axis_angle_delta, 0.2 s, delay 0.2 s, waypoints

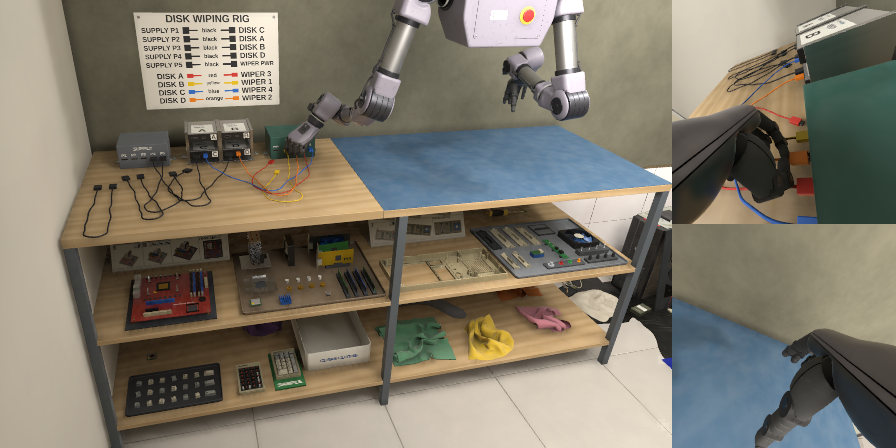R 321 -321 187, 0 0 -100, 94 -34 0, 96, tips 15 -12 123, 26 105 124, 5 106 125, -16 106 122, -40 102 103. L 336 526 28, 22 6 -97, 38 -92 3, 0, tips 16 -38 108, 21 -49 110, 5 -44 65, -12 -42 58, -28 -40 52. Base. Camera -1478 866 736, 85 -24 -47, -25 -97 3

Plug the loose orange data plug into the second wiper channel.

right position: 0.0 0.0 0.0; rotation: -0.33 0.17 0.93 0.4
left position: 1.6 -0.1 0.3; rotation: 0.54 -0.81 0.22 0.1; thumb: 0.1 -0.7 -0.3; index: 0.0 0.6 -0.4; middle: 0.0 -0.1 -0.2; ring: 0.0 -0.1 -0.1; little: 0.0 0.0 -0.1
base: 0.0 0.0 0.0
